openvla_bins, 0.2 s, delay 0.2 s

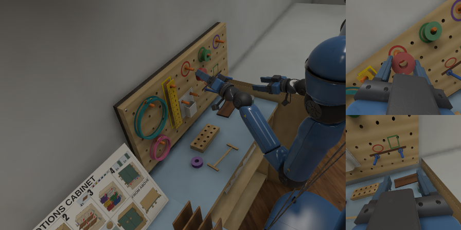R 432 -158 1313, -66 -16 74, 68 -55 48, 69. L 131 -175 1151, -64 -54 55, 58 14 80, 56. Base. Camera 1016, -17 -75 -64

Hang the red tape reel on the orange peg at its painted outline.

128 128 128 128 128 128 186 127 127 127 128 128 128 139 128 128 128
